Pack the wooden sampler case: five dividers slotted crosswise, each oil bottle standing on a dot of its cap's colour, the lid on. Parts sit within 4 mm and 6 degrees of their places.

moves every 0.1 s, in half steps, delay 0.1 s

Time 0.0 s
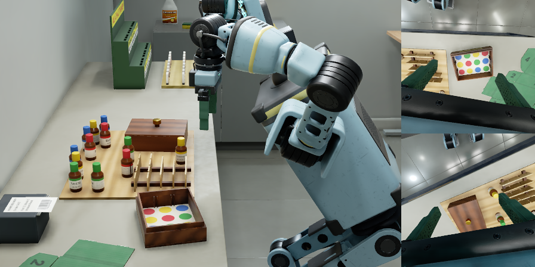C521 R513620685500600500482500402110e532594753 L508620580499600500482500402110e575587548

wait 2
L500502500
R500502500e500494504 Le500494496
Re498490504 Le500488494
Re498490506 Le500486494
Re498488506 Le500484494
Re500486506 Le500482492
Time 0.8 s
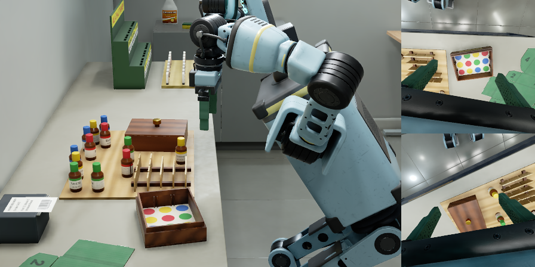C521 R513620685500600500482500402110e532592754 L508620580499600500482500402110e575585547

Re500482506 L500502500e500480492
R498502500e498482508 Le500478490
Re498480508 Le500474490
Re498478508 Le500472490
Re498476508 L500502500e499472488
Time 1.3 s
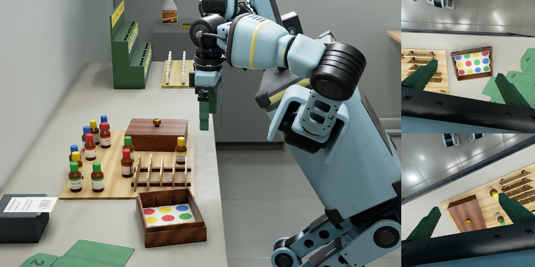C521 R513620685500600500482500402110e532587756 L508620580499600500482500402110e575579545

Re498476508 Le499472488
Re500476508 Le498470490
Re500476506 Le496470490
Re500474506 Le496470490
Re500474506 L500502500e496468490
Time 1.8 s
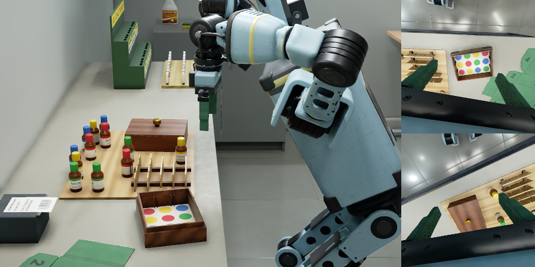C521 R513621685500600500482500402110e531581758 L508620580499600500482500402110e575571542

Re500474504 Le496466492
Re502474504 Le494466492
Re504472504 L502500500e494466492
R498500500e504470502 Le492464492
Re506470500 Le492464492
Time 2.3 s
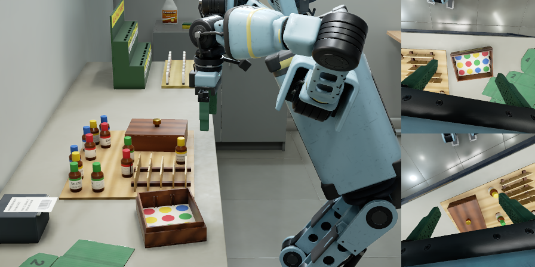C521 R513621685500600500482500402110e532573759 L508620580499600500483500402110e573562539

Re506474500 L500500500e492470494
R500500500e506480500 Le492474496
R500498500e506482500 L500498500e494478498
Re506484500 Le496482498
R500498500 L500498500
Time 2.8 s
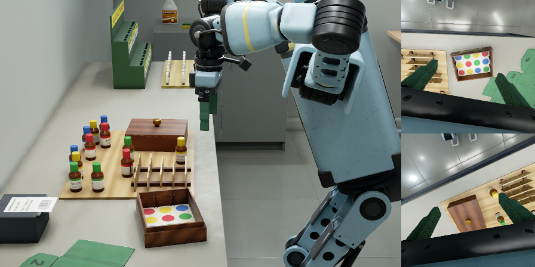C521 R513620685500600500483500402110e533566759 L508620580499600500482500402110e571553538

R500496500e504490500 Le500490498
hold
hold
hold
L500496500
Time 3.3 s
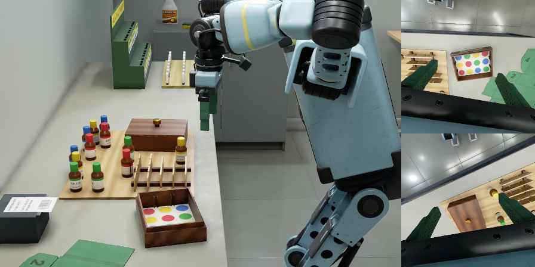C521 R513621685501600500483500402110e534565759 L508620580499600500483500402110e571551537

hold
hold
hold
B500503502
B501508506
B501512509
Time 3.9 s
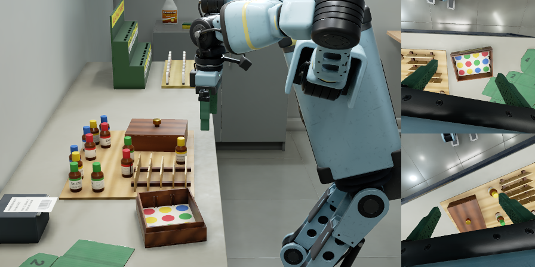C521 R513620685500600500483500401110e533564758 L508620580499600500483500402110e571551537

B501516512
R500500498 B502520515
B502524517
B502527520
B502530522
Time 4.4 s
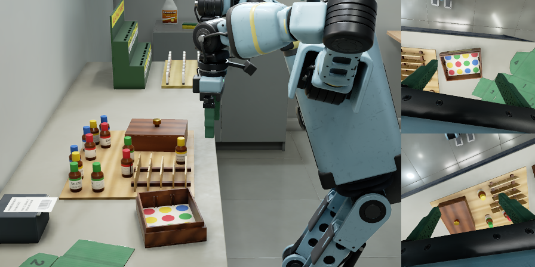C521 R509620671500600500488500401110e527564745 L510620566499600500488500401110e575551526

B503532524
B503534525
B503536526
B503537527
B502537528
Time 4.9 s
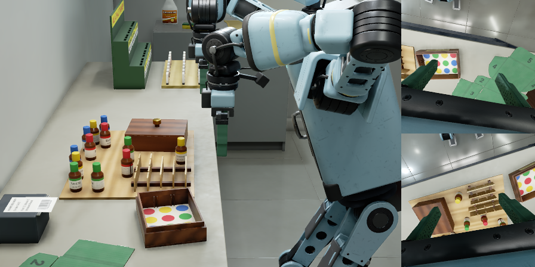C521 R505620645500600500497500400110e515564720 L515620540499600500497500400110e584551506

B502537528
B503537527
B503536526
B502534525
B502531523
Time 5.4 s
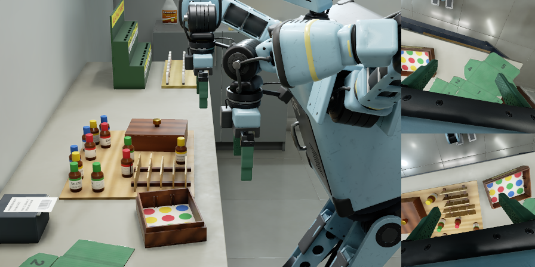C521 R503620614500600500507500400110e505564691 L525620511499600500507500400110e596551485

B502529522
B502526520
B502523517
B502519514
B502515511
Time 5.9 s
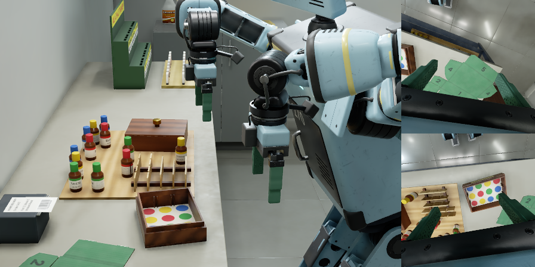C521 R504620591500600500516500401110e500564668 L534620490499600500515500401110e607551470

B501511508
B501507505
hold
hold
hold
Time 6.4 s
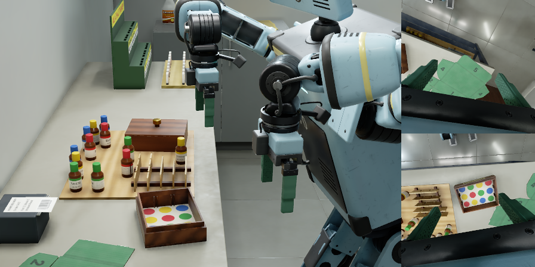C521 R505620583500600500518500402110e498564660 L537620483499600500518500402110e611551465

hold
hold
hold
hold
hold
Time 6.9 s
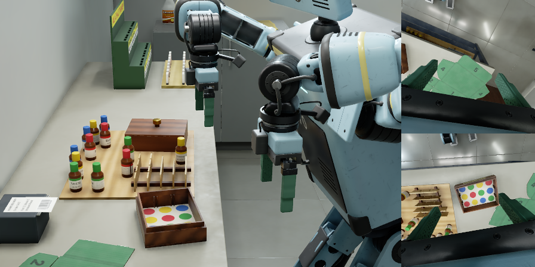C521 R505620584500600500518500402110e498564660 L537620483499600500518500402110e611551465

E498500
E482503
E452507
E419512
E393515
E384517
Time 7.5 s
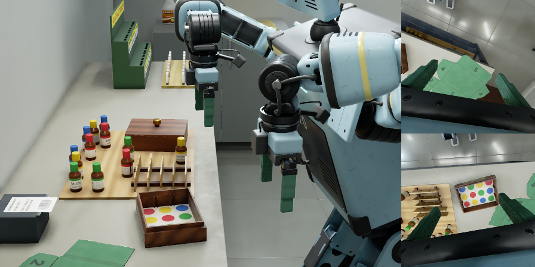C521 R505620584500600500518500402110e498564660 L537620483499600500518500402110e611551465

E393515
E419512
hold
hold
hold
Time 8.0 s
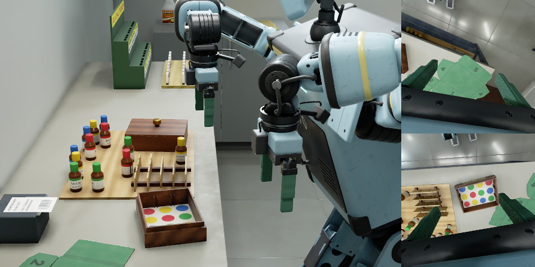C521 R505620584500600500518500402110e498564660 L537620483499600500518500402110e611551465

hold
hold
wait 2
R490500514500500500460
R480500531500500500460
R466498552500494500460
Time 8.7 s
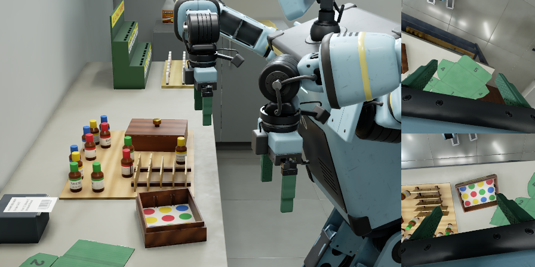C521 R503620585500600500518500402096e498565661 L537620483499600500518500402110e611551465

R454498569500486500460
R451500572500476500460
R454500569500468500540e508520565
R460502561500464500540e511516555
R464504553500462500540
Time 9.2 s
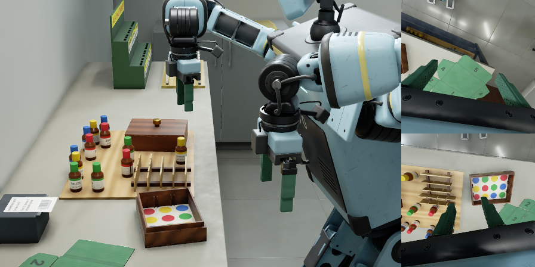C521 R491620604500600500538500407055e499570678 L537620483499600500518500402110e611551465

R467506550500462500540
R467506548501462502533
R469510547501462502500
R469512547500464500500
R469516547500464500500
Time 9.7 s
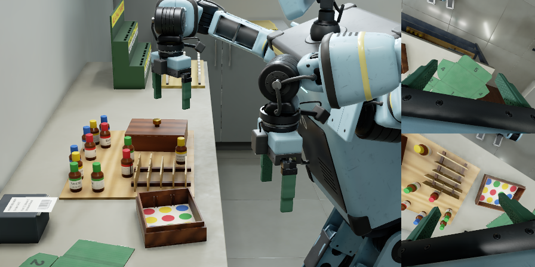C521 R483622617500600500568500427110e502576690 L537620483499600500518500402110e611551465

R468518546501462502500
R468522546501462502500e511518528
R470526545502464499500e513514529
R473530542500464500500
R474532537501462502500
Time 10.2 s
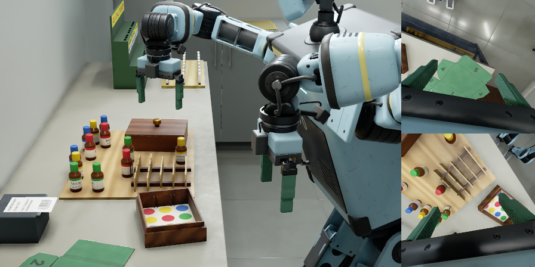C521 R474628630500600500589500455110e505582699 L537620483499600500518500402110e611552465

R475540535500462500500
R477544532500462500500
R479558532501464502500
R482568529501464502500
R486576521500472500500
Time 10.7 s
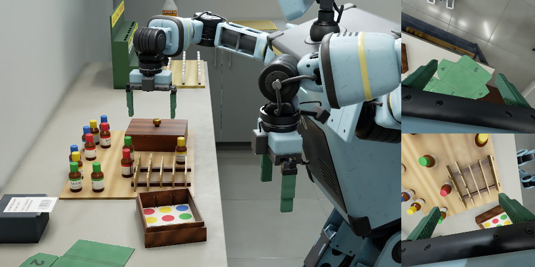C521 R468642639500600500599500490110e507590705 L537620483499600500518500402110e611551465

R490578514500482500460e502528506
R494564508500492500460e501518504
R497540503500498500460
R500520500500500500460
R500504500501500502460
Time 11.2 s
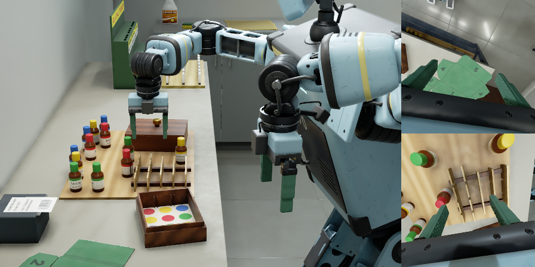C521 R466658642501600500600499502071e508597706 L537620483499600500518500402110e611552465

R500500500500500500460
R500500500500500500473
hold
hold
R500514500
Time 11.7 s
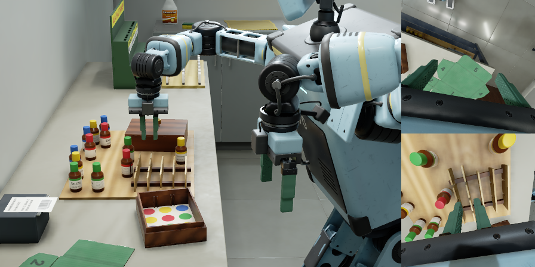C521 R466658642500600500600500502023e508597706 L537620483499600500518500402110e611552465

R500532500
R499548498
R497556499
R500558500
R500556500
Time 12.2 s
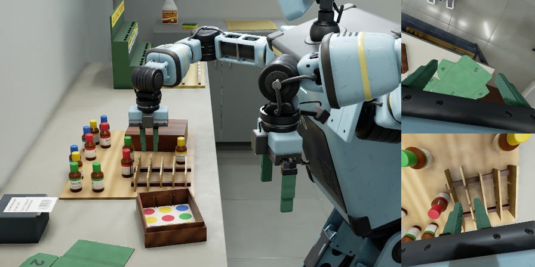C521 R466669642500600500600500502023e507601706 L537620483499600500518500402110e611552465

R499552498
R499544498500502500500e496512493
R500534500
R500524500
R501516502
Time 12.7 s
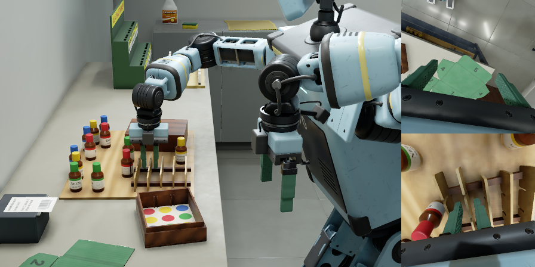C521 R466681642500600500600500501023e506606704 L537620483499600500518500402110e611551465

hold
R500500500
R500498500500500500477
hold
R500500500
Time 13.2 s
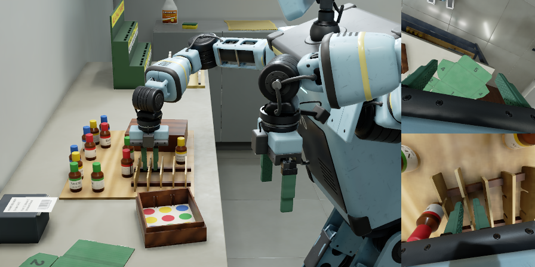C521 R466682642500600500600500501013e506607704 L537620483499600500518500402110e611551465

hold
hold
hold
R500484500
R500464500
R503436495
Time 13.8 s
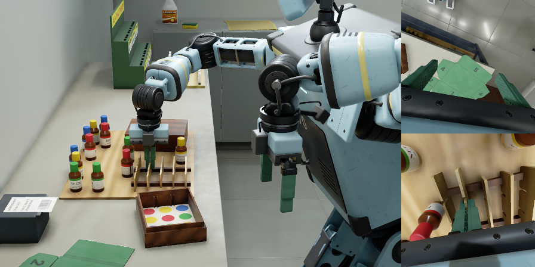C521 R466680642500600500600500501003e506606704 L537620483499600500518500402110e611552465

R506418486
R512414465500496500500e489460487
R521420441500494500500
R529440420500492500500
R535462405499490498500
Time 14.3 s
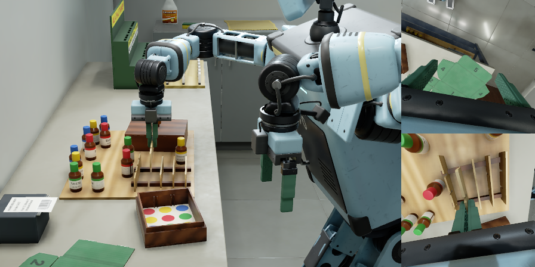C521 R469659632499600500600501504003e504598702 L537620483499600500518500402110e611552465

R538482400499488498500
R537494398500488500500e465490421
R537504396500488500500e467492414
R537506396500488500500e471500413
R537514398500490500500e476508409
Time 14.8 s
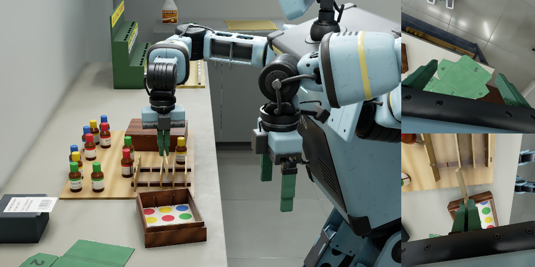C521 R479656604500600500599500515003e495595682 L537620483499600500518500402110e611551465

R536518401498490501500e482510409
R531532413e489516418
R527542431500496500500
R516538457
R507534481
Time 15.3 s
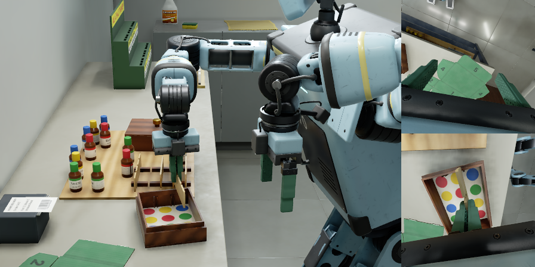C521 R488664581500600501598500522003e490598658 L537620483499600500518500402110e611551465

R501518496
R500506500
hold
hold
R496508501499500498500
R494516502
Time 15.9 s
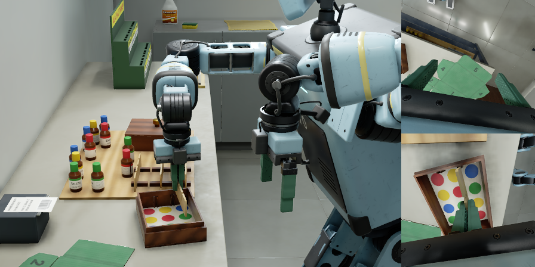C521 R488667580500600500598500522003e490601656 L537620483499600500518500402110e611551465

R496520499
R497520499
R499520498
R500520500
R500518500
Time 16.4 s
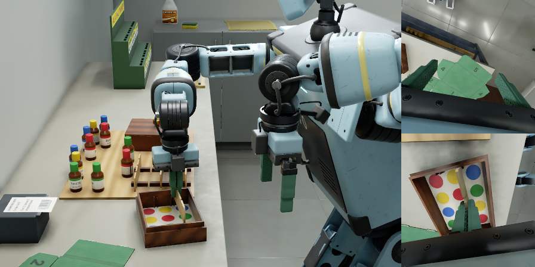C521 R487672580501600500598499522003e490605655 L537620483499600500518500402110e611551465

R500516500
R500510500
hold
hold
R500508500
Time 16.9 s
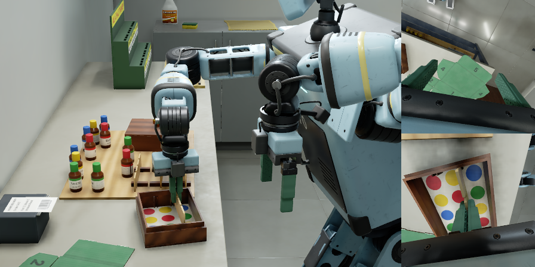C521 R487676580501600500598499522003e490606655 L537620483499600500518500402110e611551465

R500518500
R500524500
R500524500
R500522500e501506496
R500518500
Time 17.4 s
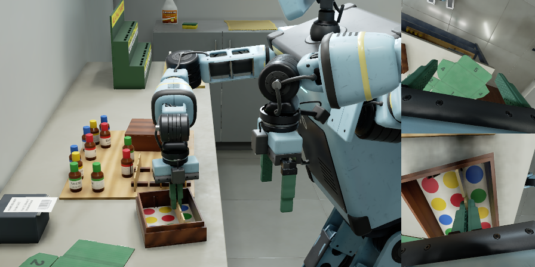C521 R488681580501600500598499522003e491609655 L537620483499600500518500402110e611551465

R500510500
R500504500
hold
hold
R500500500500500500514
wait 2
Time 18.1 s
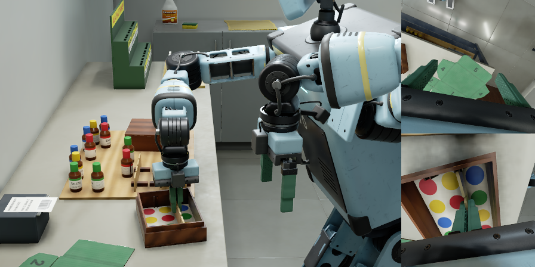C521 R487683580501600500598499522005e491610654 L537620483499600500518500402110e611551465

hold
hold
hold
R500484500
R500464500500500500506
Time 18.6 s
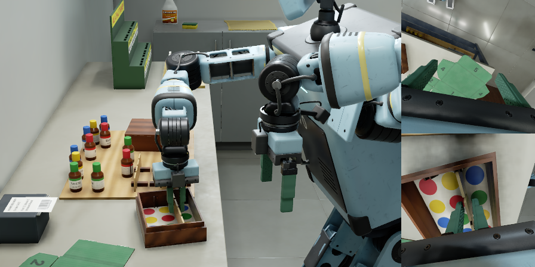C521 R488683580501600500598499522017e491610654 L537620483499600500518500402110e611551465

R497442505
R494426514
R482424537500502500500
R471434561500504500500e503458562
R461454581500508500500e509468575
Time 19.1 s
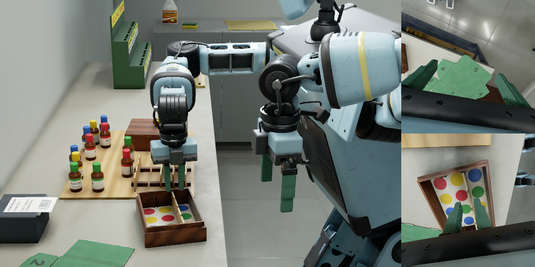C521 R485667584500600500598500521023e490602660 L537620483499600500518500402110e611551465

R455472590500510500500e514482579
R452488595500512500500e519492582
R455498596502512499500e521500579
R453500597500512500500e523500573
R452500595500512500500
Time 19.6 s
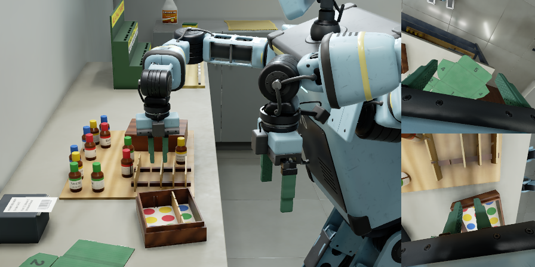C521 R474660608500600500599500512023e494597682 L537620483499600500518500402110e611551465

R452500595501512502500
R454504594503512501500
R458506586502508499500
R463506575500504500500e525500538
R474508552
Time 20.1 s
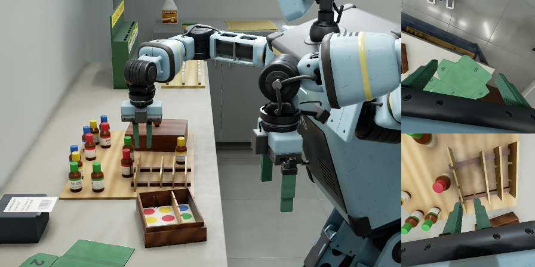C521 R461660634500600500600500501023e502598698 L537620483499600500518500402110e611552465

R484510530
R494510514
hold
hold
R500500500500502500500
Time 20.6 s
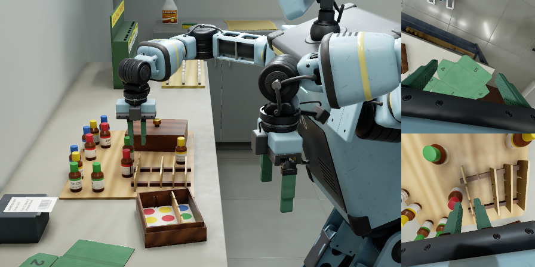C521 R457662642500600500600500501023e504599702 L537620483499600500518500402110e611551465

hold
R499502498
R499512498
R500526500
R500540500
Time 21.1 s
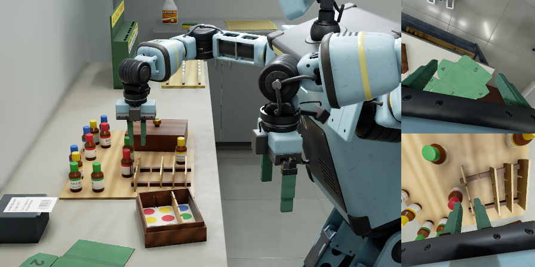C521 R457663642500600500600500500023e504599702 L537620483499600500518500402110e611551465

R500546500
R500550500
R499550498
R499544498e496512493
R498536501
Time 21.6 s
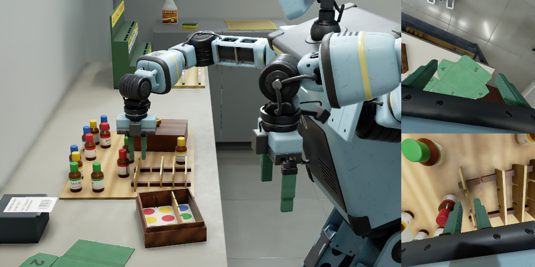C521 R457675642500600500600500500023e504605701 L537620483499600500518500402110e611551465

R500524500
R502520499
R500512500
hold
hold
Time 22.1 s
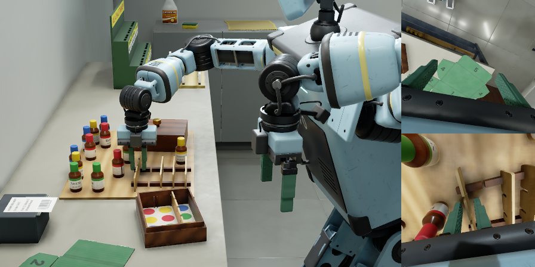C521 R457682642500600500600500500023e503607700 L537620483499600500518500402110e611551465

R500500500500500500477
hold
hold
hold
hold
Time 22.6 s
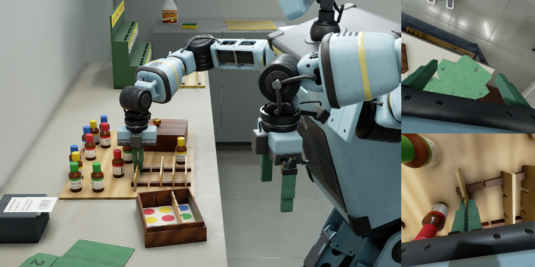C521 R457683642500600500600500500003e503607700 L537620483499600500518500402110e611551465

hold
R500482500
R500460500
R502434493
R505418484
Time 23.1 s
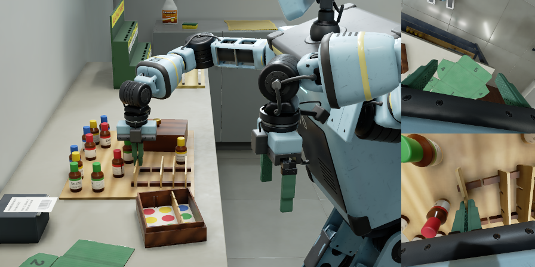C521 R457677642500600500600500500003e503606700 L537620483499600500518500402110e611551465

R513414462502498499500e489460485
R520422437502494499500e482460468
R526442414500492500500e474472451
R530464401499490498500e471482440
R532486396499488498500e467492429
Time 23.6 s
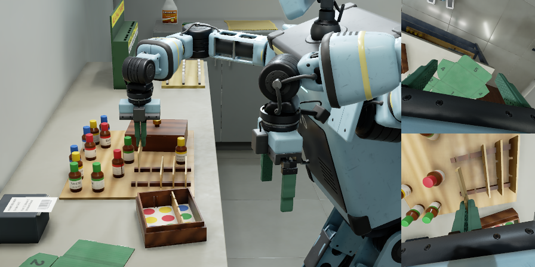C521 R462657626500600500600500504003e500596694 L537620483499600500518500402110e611551465

R532496394500488500500e470496424
R532504394500488500500e472502419
R532506394498488501500e478504415
R534514393497488499500e483508413
R531520398498490501500e487512412
